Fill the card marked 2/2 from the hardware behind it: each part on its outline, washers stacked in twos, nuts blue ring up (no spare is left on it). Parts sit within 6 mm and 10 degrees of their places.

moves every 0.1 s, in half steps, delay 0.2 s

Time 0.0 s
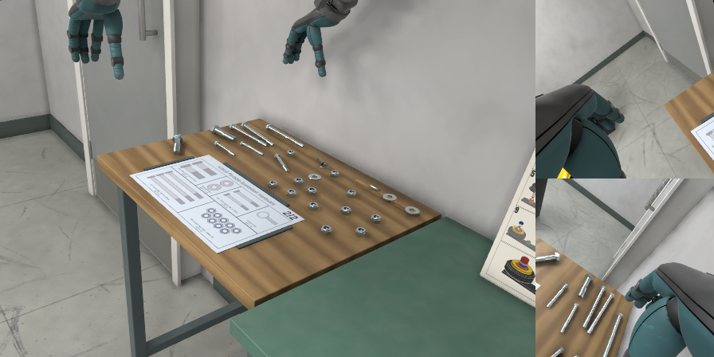C528 R525582553499600501439499579096t515488623i521606624m504606625r487607622e590482479 L435566480500600500561500421096t515512623i521394624m504394625r487393622e411515377

hold
Lm500502500
Li498500500m500519499r500511501
Li496500500m500544485r500542494
Li495500500m502554462r502563467
Lm502539457r503549448
Li498500500m502516471r502521458
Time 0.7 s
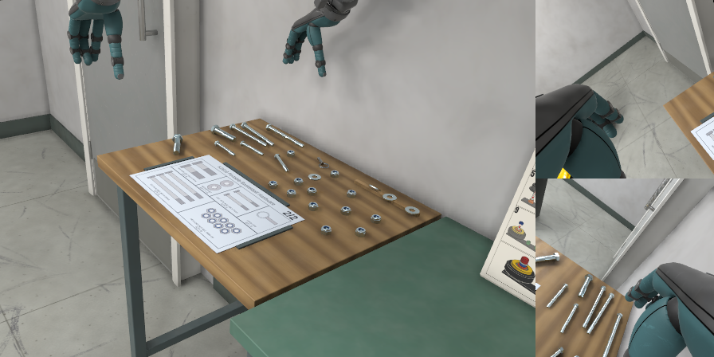C528 R525582553499600501439499579096t515488623i521606624m504606625r487607622e590482479 L435566480500600500561500421079t515512623i517394624m504441607r488440612e411515377

Lr501502478
Lm500501494
Lm500500495r500499496
Rm500498500
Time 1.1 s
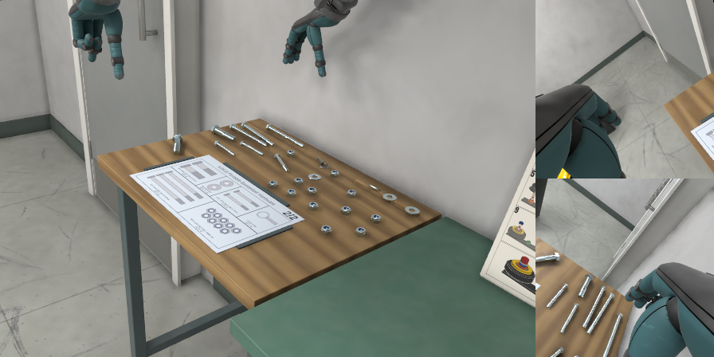C528 R525582553499600501439499579096t515488623i521606624m504606625r487607622e590482479 L435566480500600500561500421071t515512623i515395624m506457578r490460568e411515377

Ri498500500m500481499r500489501
Ri496500500m500456485r500458494
Ri495500500m502446462r502437467
Rm502461457r503452448
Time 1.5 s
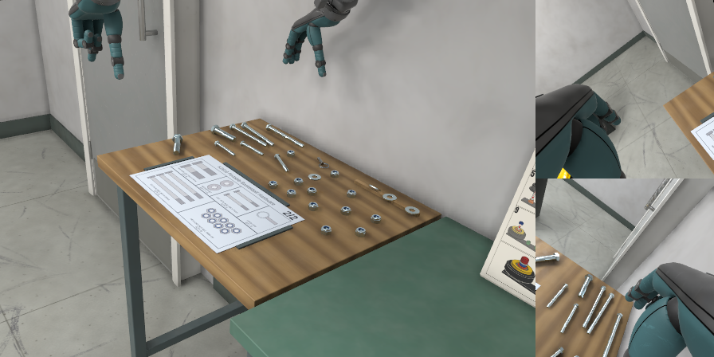C528 R525582553499600501439499579090t515488623i519605624m504582622r487588622e590482479 L435566480500600500561500421072t515512623i515394624m506457574r490460566e411515377

Ri498500500m502484471r502481459
Rr501497481
Rm500499494r500499493
Rt500501500i500499500m500500495r500500495 Lt500499500i500501500
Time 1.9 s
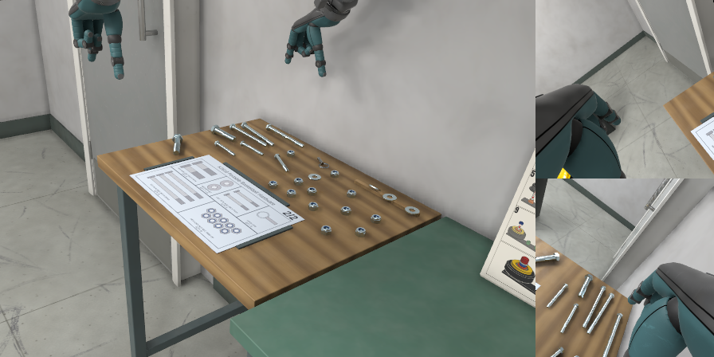C528 R525582553499600501439499579071t515488623i515605624m506544580r490540572e590482479 L435566480500600500561500421072t515512623i515394624m506457574r490460566e411515377

R496498488t500512501i500489501 L496498488t500488502i500511502
R491492472t500515501i500487501 L489498472t500487501i500513501
R483488444t500513498i500485494 L481498444t500486501i500515501
R477480422t500511492i500486486 L475494422t500489500i500512500
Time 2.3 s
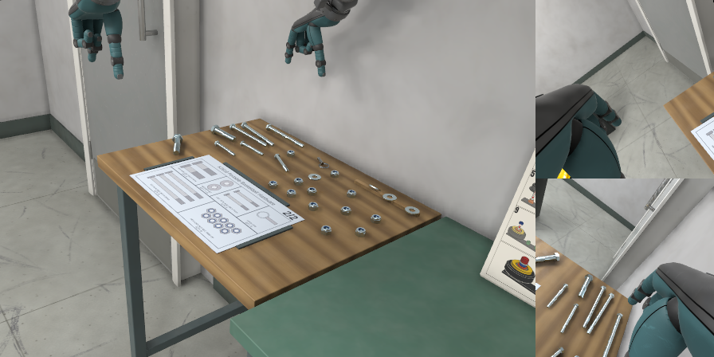C528 R524581550499600501439499579055t515498624i515595625m506543574r490540566e591482477 L434566477500600500561500421056t515502625i515405625m506457574r490460566e410515374

R472476405t501512484i501488484 L468494405t500489500i500512500
R470472399t501510486i501490490 L464494399t500488500i500511500e454470407
R470472399t500510491i500497496 L464492397t500490500i500512500e450460407
R468472399t500504496i500497499 L464492397t500491500i500505500e452452407
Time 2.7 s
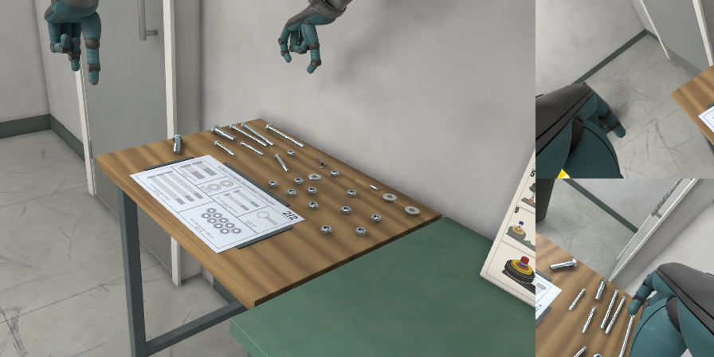C528 R520577534500600501439499579033t516513612i516578610m506543574r490540566e595485461 L428565461500600500561500421037t515490625i515419625m506457574r490460566e402511355

R470472397t500503499i500498500 L466492397t500492500i500505500e456444409
R470472397t500502499i500497499 L464492395t500497499i500507499e456434413
R470472399t500507498i501493497m500500498r500500497 L464494397t501484496i502521495m500500498r500500498e454424419
R468472399t500502499i500497499m500500499r500500499 L464494397t500494499i500506499m500499500r500501500e455414427
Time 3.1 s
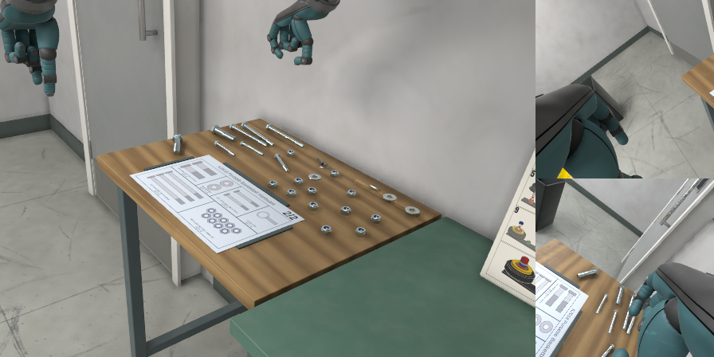C528 R512570509500600501439499579024t516520607i516573608m506543574r490540566e596486441 L419563435501600500561500421020t515478625i515429625m506457574r490460566e392499335

R468472399498500500500t501505499i501494499m500500498r500500498 L466492399t501484496i501512496m500500498r500500498e455406437
R470472399t500497501i499504502m500500502r500500502 L466492401t499507502i498489503m500500501r500500501e457402449
R474476416m500500502 L470494417e461410465
R481482436 L479496434m500500502r500500502
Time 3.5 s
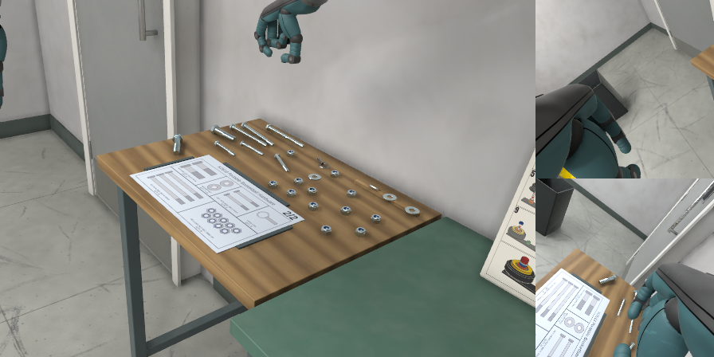C528 R507564489500600500439500579016t517524605i517568606m506543572r490540564e593484421 L413562416501600500561500421001t516465622i516443622m506457572r490460564e382479321

R489488462i500501500 L487498460i500497500
R496496484
hold
L500500502
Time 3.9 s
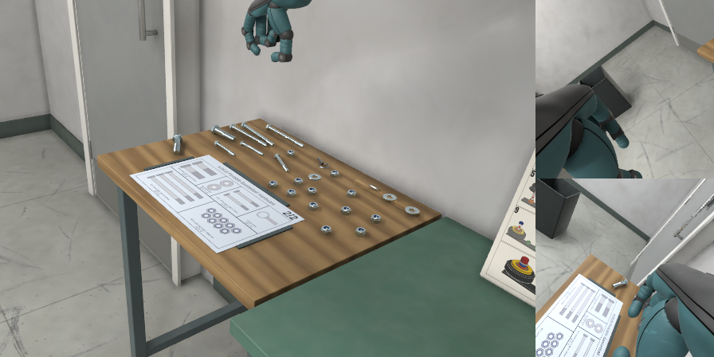C528 R503561477500600500439500579022t516521606i517573608m506543574r490540566e591482413 L409561403501600500561500421018t515476624i515431625m506457574r490460566e377468318

hold
B501500498
B502500493
B504500487
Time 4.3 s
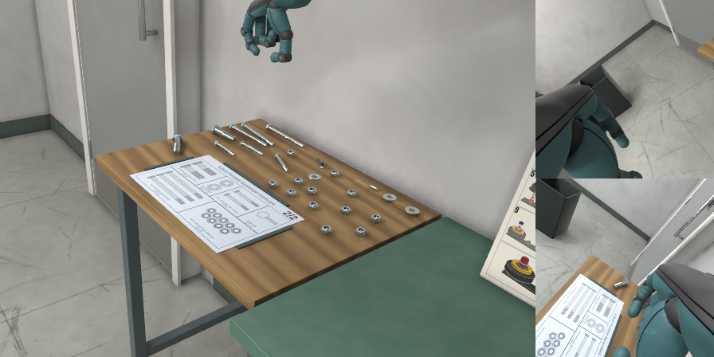C528 R503561477500600500439500579022t516521606i517573608m506543574r490540566e591482413 L409561403501600500561500421018t515476625i515431625m506457574r490460566e377468318

B506500480
B509500473
B511500466
B513501460
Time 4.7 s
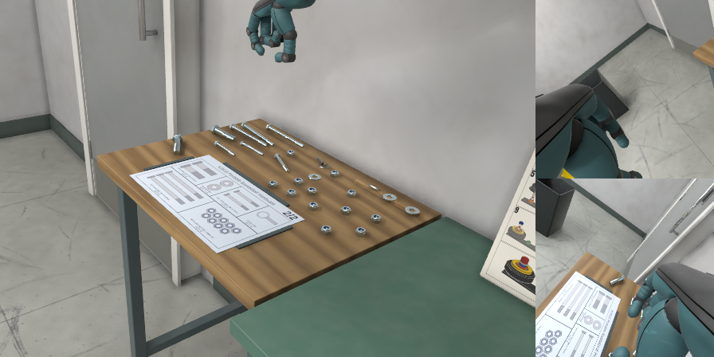C528 R506561478500600500443500582022t516521606i517573608m506543574r490540566e590482409 L407561410501600500557500418018t515476625i515431625m506457574r490460566e371468327

B515502455
B517502449
B520503443
B522504438
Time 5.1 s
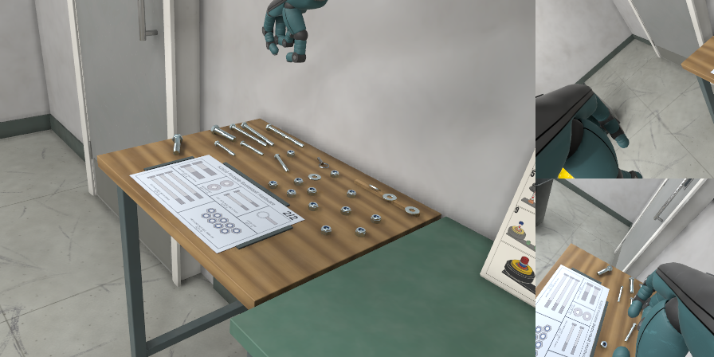C528 R512561480500600500455500589022t516521606i517573608m506543574r490540566e586482400 L405561426500600500545500411018t515476625i515431625m506457574r490460566e358468348

B524506434
B526508430
B528510427
B529512424
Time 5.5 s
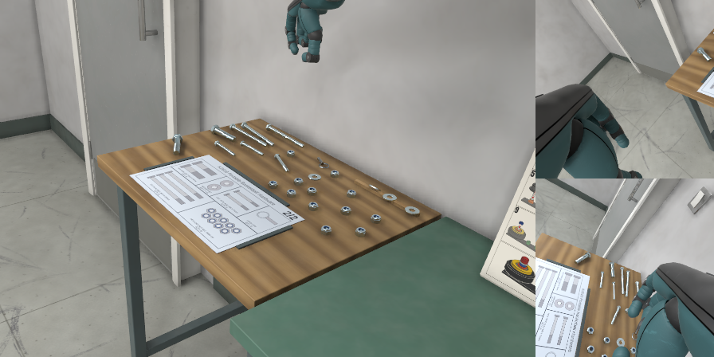C528 R520561481500600500474500596022t516521606i517573608m506543574r490540566e576482388 L404561449500600500526500404018t515476625i515431625m506457574r490460566e342468382

B529514421
B530517418
B530519417
B529521416
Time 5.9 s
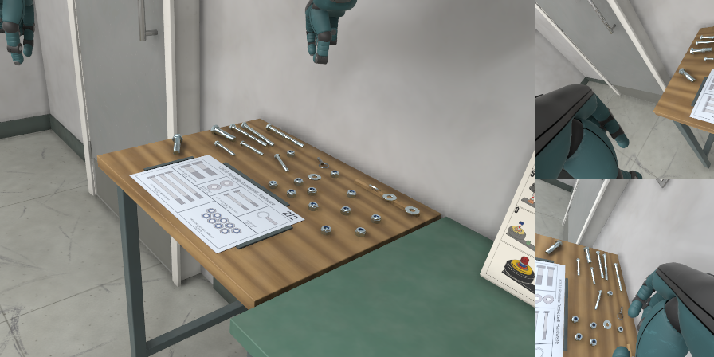C528 R526561480500600500497500600022t516521606i517573608m506543574r490540566e558482376 L406561476500600500503500400018t515476625i515431625m506457574r490460566e330468426

B527523416
B526525416
R500500500 B524526416
B522527417
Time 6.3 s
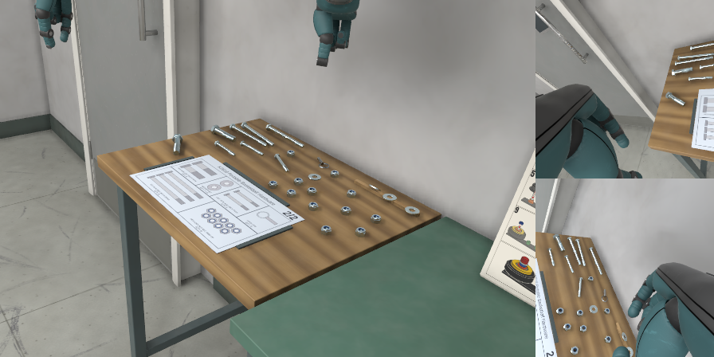C528 R528561476500600500523500597022t516521606i517573608m506543574r490540566e533482367 L411561503500600500477500403018t515476625i515431625m506457574r490460566e325468473

B519528419
B516528422
B514527424
B512525427
